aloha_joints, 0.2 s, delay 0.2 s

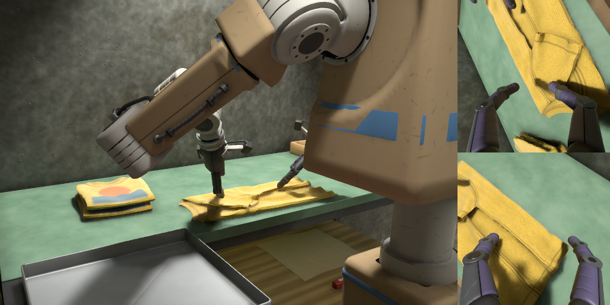R joints 33 20 -42 103 -54 -59 156, 467 -82 848, 56 34 -75, 61 -79 10, 120, tips 0 -69 146, 0 68 147. L joints 43 33 -45 106 -70 -38 94, 451 140 863, 43 -40 -81, -70 42 -58, 50, tips 0 33 146, 0 -33 146. Torso joints 505. Base. Camera -389 614 1175, 84 -49 -24, -51 -86 1
[0.752, 0.577, -0.778, 1.847, -1.230, -0.667, 1.635, 0.39, 0.000, 0.033, 0.146, 0.000, -0.033, 0.146, 0.571, 0.351, -0.736, 1.800, -0.935, -1.025, 2.716, 0.95, 0.000, -0.069, 0.146, 0.000, 0.068, 0.147, 0.505, 0.000, 0.000, 0.000]

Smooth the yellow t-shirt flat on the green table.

[0.774, 0.596, -0.820, 1.831, -1.202, -0.589, 1.317, 0.39, 0.000, 0.033, 0.146, 0.000, -0.033, 0.146, 0.506, 0.317, -0.656, 1.822, -0.951, -1.126, 2.705, 0.96, 0.000, -0.069, 0.146, 0.000, 0.068, 0.146, 0.506, 0.000, 0.000, 0.000]
